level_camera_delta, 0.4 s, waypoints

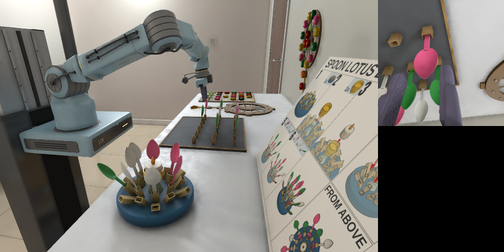R 70 199 982, 13 99 -3, 21 0 98, 40. Camera 315, -1 33 94, 100 4 0

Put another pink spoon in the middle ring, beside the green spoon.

R506546497501501501500
